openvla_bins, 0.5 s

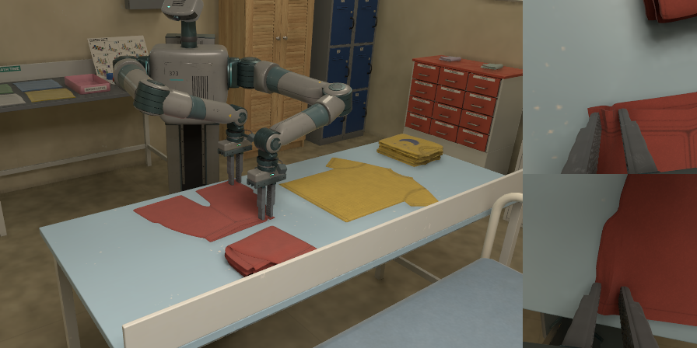R -101 25 1897, -3 92 39, -76 23 -60, 24. L 14 134 1645, -3 92 39, -77 23 -60, 24. Base. Camera 779, 3 -92 -39

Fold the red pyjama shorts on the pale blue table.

124 129 125 128 128 128 20 124 129 124 128 128 128 20 128 128 128
